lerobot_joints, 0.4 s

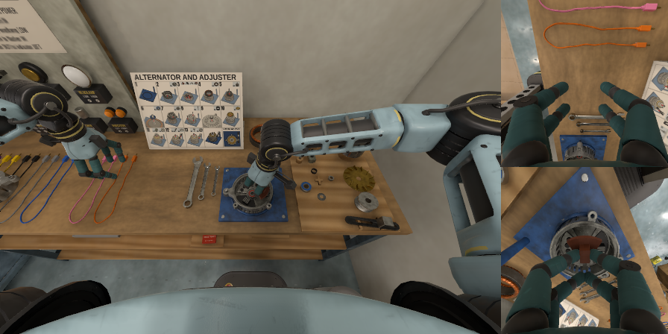R joints 95 29 -106 115 -97 68 123, 398 -20 101, 10 14 -99, -81 59 0, 8, tips 19 -12 130, 19 13 130, -19 5 128, -19 -5 128. L joints 107 83 -108 106 -88 89 23, 425 417 158, 0 0 -100, 100 1 0, 44, tips 19 30 131, 19 -30 131, -19 -30 131, -19 30 131. Torso joints 740. Base. Head 0 54. Camera 126 2 578, 58 0 -81, 0 -100 0
{"right_j1.pos": 95.4, "right_j2.pos": 28.9, "right_j3.pos": -105.8, "right_j4.pos": 114.9, "right_j5.pos": -96.6, "right_j6.pos": 67.7, "right_j7.pos": 123.0, "right_grip.pos": 7, "right_thumb_x.pos": 18.5, "right_thumb_y.pos": -11.6, "right_thumb_z.pos": 130.1, "right_index_x.pos": 18.6, "right_index_y.pos": 12.5, "right_index_z.pos": 130.4, "right_middle_x.pos": -18.6, "right_middle_y.pos": 5.2, "right_middle_z.pos": 127.6, "right_ring_x.pos": -18.6, "right_ring_y.pos": -5.5, "right_ring_z.pos": 127.6, "left_j1.pos": 107.1, "left_j2.pos": 83.0, "left_j3.pos": -107.7, "left_j4.pos": 105.7, "left_j5.pos": -88.3, "left_j6.pos": 88.5, "left_j7.pos": 22.9, "left_grip.pos": 39, "left_thumb_x.pos": 19.0, "left_thumb_y.pos": 29.7, "left_thumb_z.pos": 131.5, "left_index_x.pos": 18.6, "left_index_y.pos": -30.1, "left_index_z.pos": 131.0, "left_middle_x.pos": -18.6, "left_middle_y.pos": -29.9, "left_middle_z.pos": 131.3, "left_ring_x.pos": -18.6, "left_ring_y.pos": 29.8, "left_ring_z.pos": 130.8, "t1.pos": 740.3, "forward.pos": 0.0, "left.pos": 0.0, "turn_left.pos": 0.0, "pan.pos": 0.1, "tilt.pos": 54.4}

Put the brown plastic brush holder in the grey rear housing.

{"right_j1.pos": 93.4, "right_j2.pos": 28.5, "right_j3.pos": -107.2, "right_j4.pos": 114.2, "right_j5.pos": -99.4, "right_j6.pos": 65.9, "right_j7.pos": 123.5, "right_grip.pos": 0, "right_thumb_x.pos": 18.5, "right_thumb_y.pos": 3.2, "right_thumb_z.pos": 123.2, "right_index_x.pos": 18.6, "right_index_y.pos": -11.7, "right_index_z.pos": 117.6, "right_middle_x.pos": -18.6, "right_middle_y.pos": -10.6, "right_middle_z.pos": 118.6, "right_ring_x.pos": -18.6, "right_ring_y.pos": 10.2, "right_ring_z.pos": 119.0, "left_j1.pos": 107.1, "left_j2.pos": 83.0, "left_j3.pos": -107.7, "left_j4.pos": 105.7, "left_j5.pos": -88.3, "left_j6.pos": 88.5, "left_j7.pos": 22.8, "left_grip.pos": 39, "left_thumb_x.pos": 19.0, "left_thumb_y.pos": 29.7, "left_thumb_z.pos": 131.4, "left_index_x.pos": 18.6, "left_index_y.pos": -29.9, "left_index_z.pos": 130.9, "left_middle_x.pos": -18.6, "left_middle_y.pos": -30.2, "left_middle_z.pos": 131.2, "left_ring_x.pos": -18.6, "left_ring_y.pos": 29.9, "left_ring_z.pos": 130.8, "t1.pos": 740.3, "forward.pos": -0.1, "left.pos": -0.1, "turn_left.pos": 0.0, "pan.pos": 0.0, "tilt.pos": 54.4}
